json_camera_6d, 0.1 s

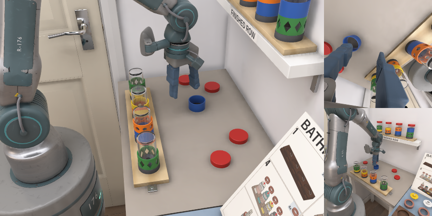R 39 -47 962, -2 78 62, -85 32 -43, 63. Camera 639, -5 -80 -59
{"arm": {"position": [0.039, -0.047, 0.962], "rotation": [0.530, 0.538, -0.655, -0.848, 0.316, -0.426], "gripper": 0.063}}

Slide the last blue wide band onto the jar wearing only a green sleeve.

{"arm": {"position": [0.073, -0.046, 0.998], "rotation": [0.566, 0.487, -0.665, -0.824, 0.349, -0.445], "gripper": 0.063}}
